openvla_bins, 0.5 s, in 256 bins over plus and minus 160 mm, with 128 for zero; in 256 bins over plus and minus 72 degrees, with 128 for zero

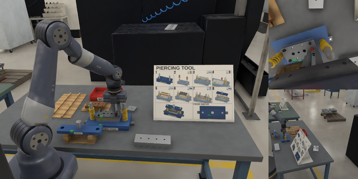R -92 120 1084, 4 90 43, 99 1 -12, 14. Base. Camera 650, -4 -90 -43

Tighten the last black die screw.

126 131 121 128 128 128 0 128 128 128
